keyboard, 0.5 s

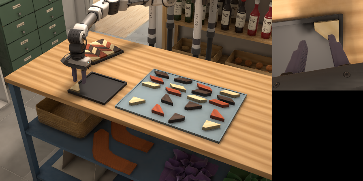R -290 937 1465, -3 100 -7, -91 0 41, 38. Base. Camera 1009, -1 56 83, 100 2 0

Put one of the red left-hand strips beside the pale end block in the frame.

> d124 r3 w26 i1 q27
